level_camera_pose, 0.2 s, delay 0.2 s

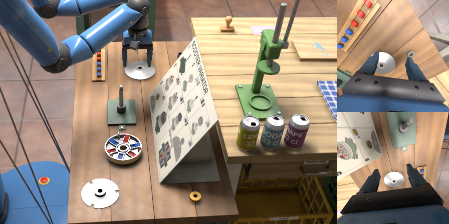R -52 1018 1405, 0 100 2, -100 0 -9, 74. L -73 1077 1636, 1 100 -1, 74 0 67, 74. Base. Camera 1169, 4 66 75, 100 -6 0
R487755601500600502400500491074 L482769659501600499574500567074 B500500500

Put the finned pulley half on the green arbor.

R487754601500600502400500491074 L481769659501600499574500567074 B518519485
